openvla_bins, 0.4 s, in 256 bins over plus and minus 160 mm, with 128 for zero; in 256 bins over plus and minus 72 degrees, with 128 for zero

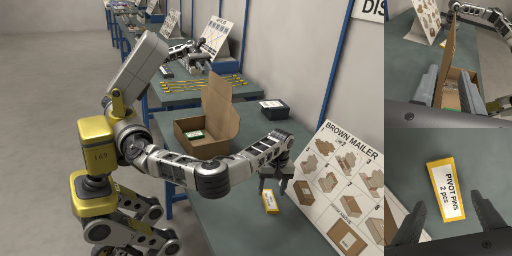R 275 220 997, -2 88 48, -100 -2 0, 64. L 68 -273 1359, 34 69 -64, -93 15 -34, 31. Base. Camera 724, 1 -87 -48

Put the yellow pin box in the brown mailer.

128 138 134 128 128 128 149 128 128 128 128 128 128 71 128 128 128
